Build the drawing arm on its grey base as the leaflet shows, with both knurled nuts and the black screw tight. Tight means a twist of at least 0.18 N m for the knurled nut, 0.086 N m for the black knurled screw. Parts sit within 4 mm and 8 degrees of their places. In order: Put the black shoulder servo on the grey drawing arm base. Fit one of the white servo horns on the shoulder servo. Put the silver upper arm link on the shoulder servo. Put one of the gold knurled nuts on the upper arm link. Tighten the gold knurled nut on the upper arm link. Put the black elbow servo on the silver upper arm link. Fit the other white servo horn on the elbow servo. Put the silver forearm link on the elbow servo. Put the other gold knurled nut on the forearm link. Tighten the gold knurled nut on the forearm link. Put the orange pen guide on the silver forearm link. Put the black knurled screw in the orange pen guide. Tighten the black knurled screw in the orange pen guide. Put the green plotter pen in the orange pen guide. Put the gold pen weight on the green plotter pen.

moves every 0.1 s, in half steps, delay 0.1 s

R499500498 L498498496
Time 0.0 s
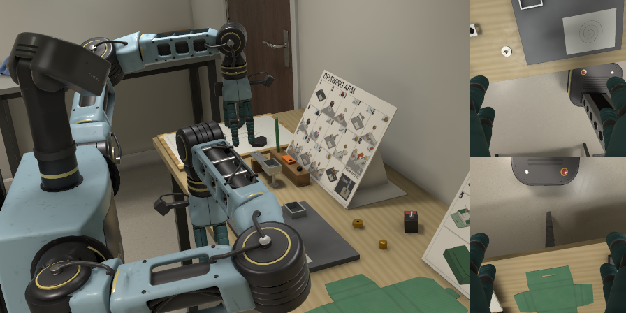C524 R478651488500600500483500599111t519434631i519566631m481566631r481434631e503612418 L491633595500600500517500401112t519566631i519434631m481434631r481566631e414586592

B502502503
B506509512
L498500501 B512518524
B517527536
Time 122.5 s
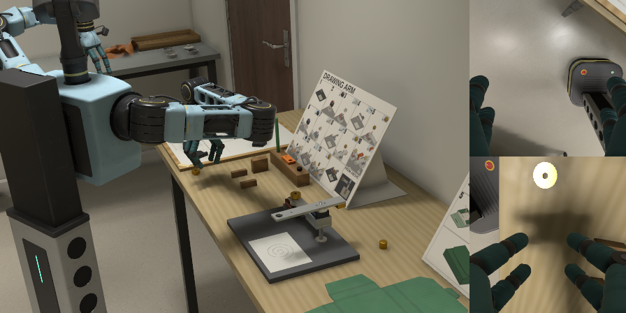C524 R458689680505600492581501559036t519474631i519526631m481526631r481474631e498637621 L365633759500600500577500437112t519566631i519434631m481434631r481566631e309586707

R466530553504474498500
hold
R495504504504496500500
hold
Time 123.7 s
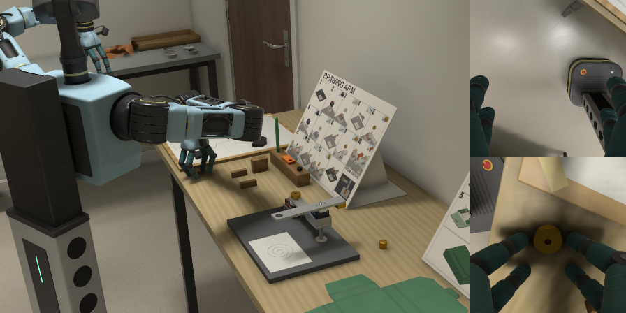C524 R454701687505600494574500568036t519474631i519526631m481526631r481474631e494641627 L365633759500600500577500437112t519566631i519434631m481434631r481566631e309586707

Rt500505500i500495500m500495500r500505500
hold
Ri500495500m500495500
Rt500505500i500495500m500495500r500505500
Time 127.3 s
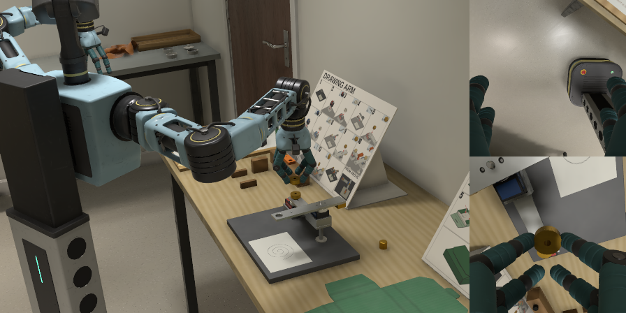C524 R526665592498600508401499486021t519481631i519519631m481510628r481489629e477620531 L365633759500600500577500437112t519566631i519434631m481434631r481566631e309586707

R561496413499442498500
R537500443498462496500
R516500471
hold
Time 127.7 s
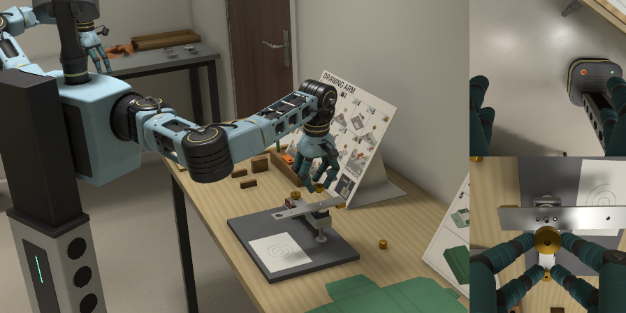C524 R534664581497600508408500460021t519481631i519519631m481510628r481489629e476620530 L365633759500600500577500437112t519566631i519434631m481434631r481566631e309586707

hold
hold
R499516498500500500500
R500532496503500501500
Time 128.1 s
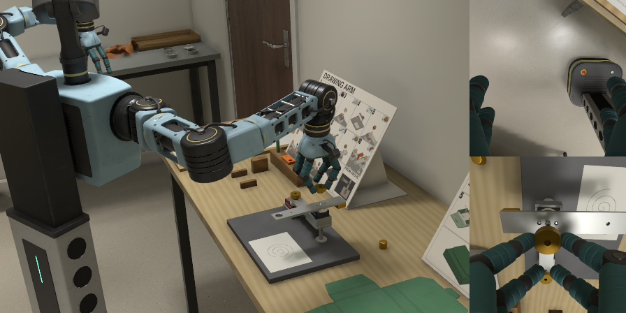C524 R535666581497600508408500460021t519481631i519519631m481510628r481489629e476620530 L365633759500600500577500437112t519566631i519434631m481434631r481566631e309586707

R498534496
R498526496
R497518497
R497512499
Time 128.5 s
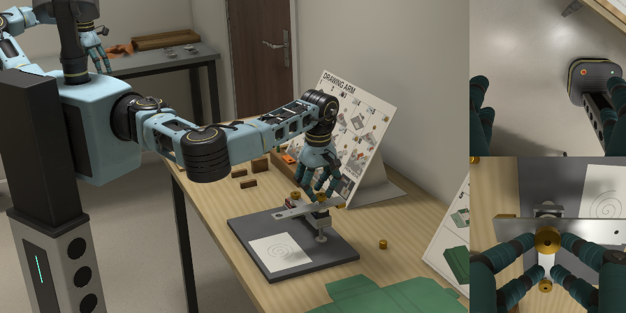C524 R535671580496600508408500460021t519481631i519519631m481510628r481489629e475620530 L365633759500600500577500437112t519566631i519434631m481434631r481566631e309586707

hold
hold
R499500498
hold
hold
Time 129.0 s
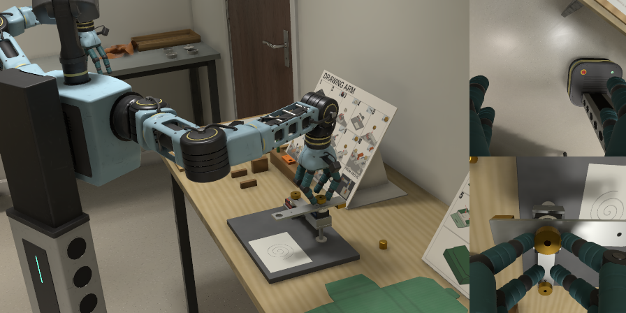C524 R534672580497600508408500460021t519481631i519519631m481510628r481489629e475620530 L365633759500600500577500437112t519566631i519434631m481434631r481566631e309586707

hold
R504500500500548500500t500507498i500489496m500498499r500503499e503506501
R513500501500596500500t500511496i500482493m500492496r500509496
R518500501500628500500t500513495i500480492m500489495r500511495
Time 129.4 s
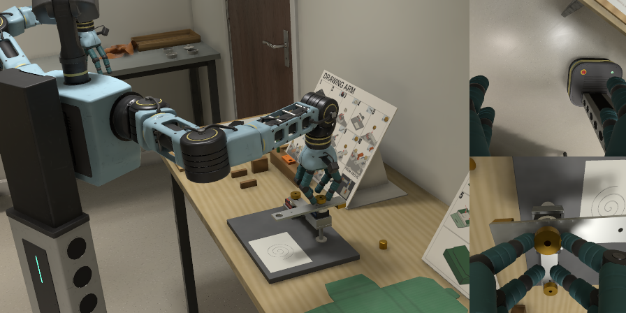C524 R536672581499600509401500484020t519482631i519518631m481508627r481492628e475620530 L365633759500600500577500437112t519566631i519434631m481434631r481566631e309586707

R518500497500636500500t500514495i500479492r500509496
R518500492499638498500e497500497
R517498489501638497500t500513496e500504500
R513498486501638497500
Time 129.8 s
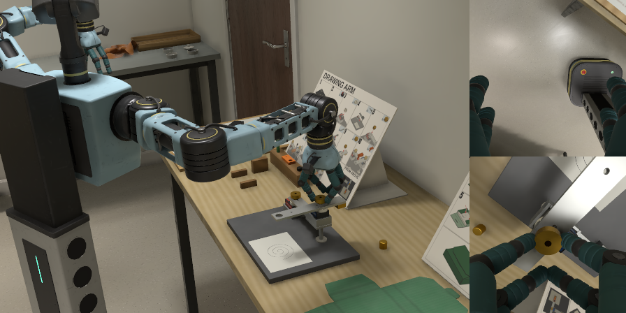C524 R539672580506600506423501564019t519483630i519518631m481506627r481494627e475620530 L365633759500600500577500437112t519566631i519434631m481434631r481566631e309586707

R510500483502638499500
R507500480500638500500
R502500480500638500500t500512496i500481493m500495498r500506498e503500501
R498500479500638500500
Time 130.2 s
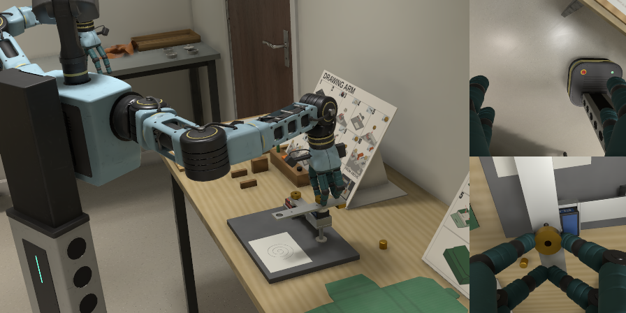C524 R541672576509600499509501600019t518482631i519518631m481506627r481494627e475619530 L365633759500600500577500437112t519566631i519434631m481434631r481566631e309586707

R493500479500638500500t500511496i500482493m500496498r500504498
R490500480500638500500t500510496m500496498
R486500482500638500500t500510497i500483494m500496499
R483498485499638498500r500503499e503504501
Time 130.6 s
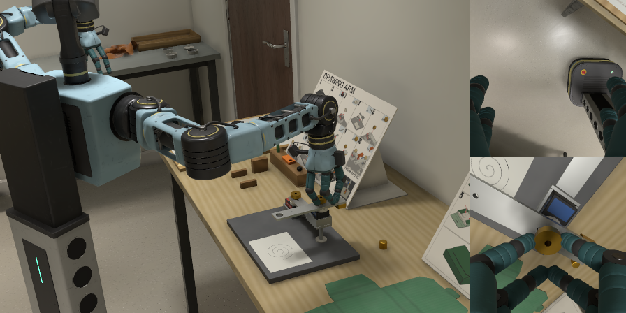C524 R539672573506600493574501567020t518482631i519518631m481506627r481493627e476618530 L365633759500600500577500437112t519566631i519434631m481434631r481566631e309586707

R480500489500638500500
R480500493500638500500r500503498
R480500498502638499500m500497498r500503498
R479500502499638498500t500510497i499485495m500498499
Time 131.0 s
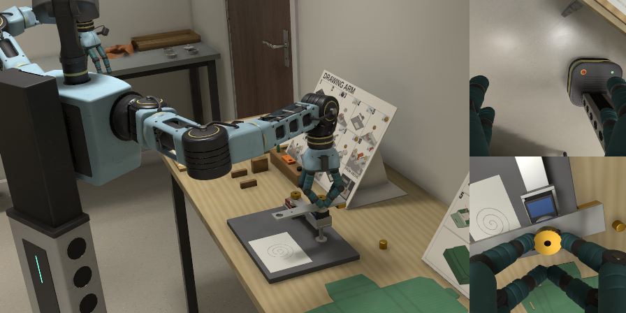C524 R536672572498600491599501487020t518482631i519518631m481506627r481493627e476618530 L365633759500600500577500437112t519566631i519434631m481434631r481566631e309586707

R481500506500640500500i499485495r500502499e500502500
R482500510500640500500i499485495e500504500
R486500513500638500500i499485495r500503499e500504500
R488500514500638500500i499485495e500502500
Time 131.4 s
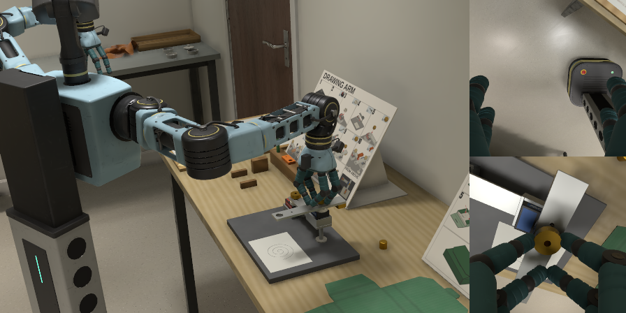C524 R533672574492600495555500416020t518482631i519518631m481506627r481493627e476619530 L365633759500600500577500437112t519566631i519434631m481434631r481566631e309586707

R494500516500638500500e497504497
R497498519500638500500
R501498517500632500500
R500500511500594500500
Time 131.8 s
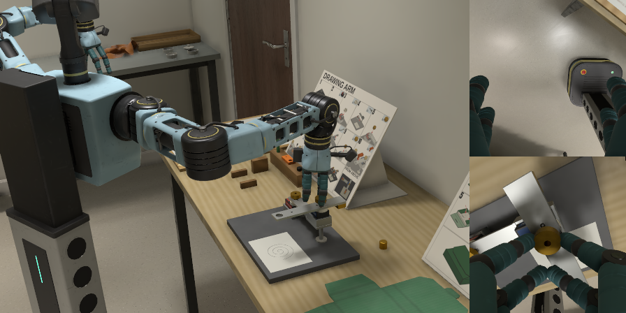C524 R532672578491600503465500406020t518482631i519518631m481506627r481493628e476619530 L365633759500600500577500437112t519566631i519434631m481434631r481566631e309586707

R500500506502552499500t501507497i499489496m500499499r500501499
R501500502500520500500t500502499i500496499m500499500r500501500
Rt500499500i500501500m500501500r500499500
Rt500497500i500503500m500503500r500497500
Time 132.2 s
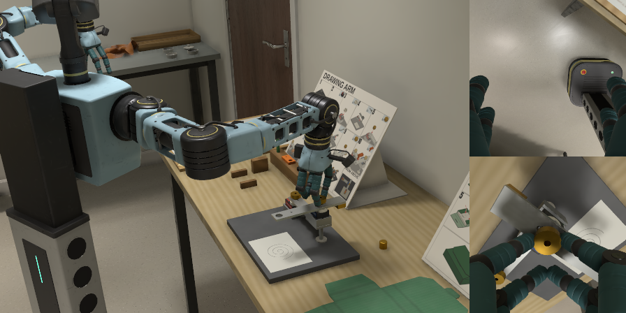C524 R532672578492600504452500413023t518480631i519520631m481507628r481492628e476618530 L365633759500600500577500437112t519566631i519434631m481434631r481566631e309586707

Rt500495500i500505500m500505500r500495500
Rt500494500i500506500m500512502r500489502
Rt500498500i500503500m500512503r500489503
Rm500511503r500490503
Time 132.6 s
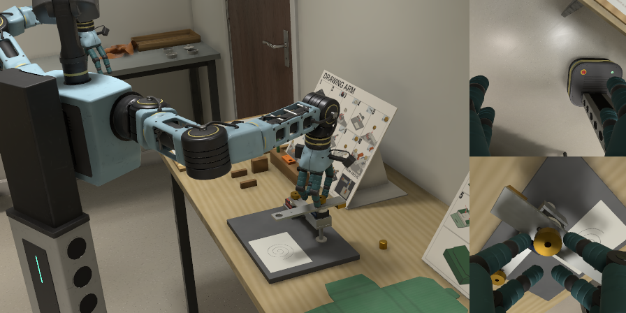C524 R533672578492600504452500412032t518476631i519524632m481518630r481482630e476618530 L365633759500600500577500437112t519566631i519434631m481434631r481566631e309586707

Rm500507502
Rr500496501
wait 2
Rm500501500
R497498499
hold
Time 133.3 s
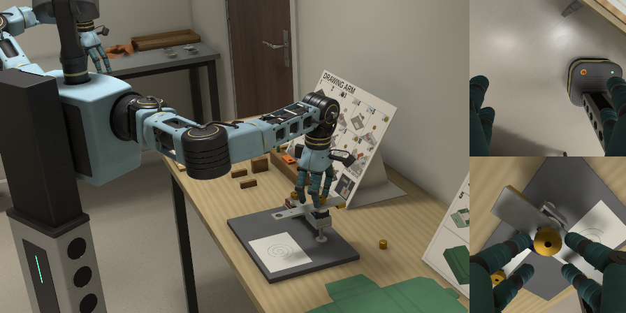C524 R532672578492600504452500412032t518476631i519524632m481523631r481477631e476618530 L365633759500600500577500437112t519566631i519434631m481434631r481566631e309586707

R495498498
hold
hold
hold
R497498493502454499500
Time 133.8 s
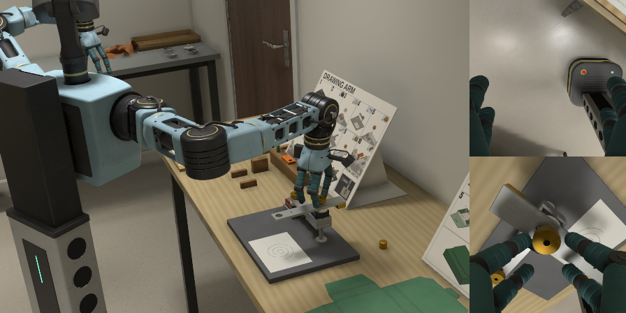C524 R532672578492600504452500412032t518476631i519524632m481523631r481477631e475618530 L365633759500600500577500437112t519566631i519434631m481434631r481566631e309586707

R496496486502408499500e503506501
R497496482500378500500
R500498480500370500500
R502498480500368500500
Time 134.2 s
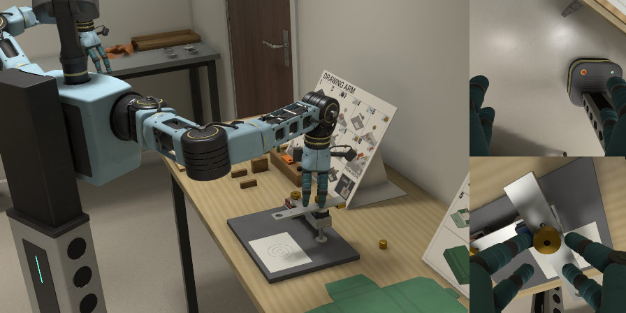C524 R532671575491600498524500403032t518476631i519524632m481523631r481477631e476619530 L365633759500600500577500437112t519566631i519434631m481434631r481566631e309586707

R507498482500368500500e503504501
R508498484500368500500
R512500486500368500500
R515500489500366500500
